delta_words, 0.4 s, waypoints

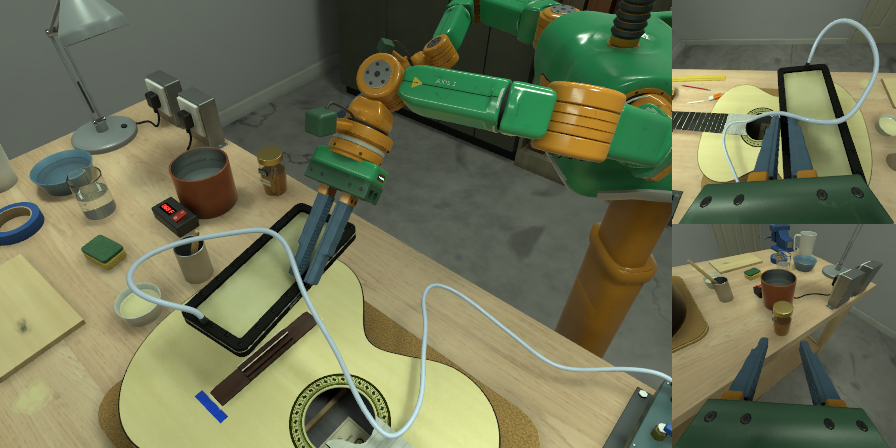R -17 539 894, -84 54 -7, -7 1 100, 46. L -59 421 378, -43 68 -60, -82 -1 58, 11. Camera 700, -4 68 73, 100 6 0

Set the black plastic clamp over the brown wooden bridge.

R right 0 tipaway 0 L left 34 down 58 near 19 tipnear 1 cw 9 tipleft 1 close 11
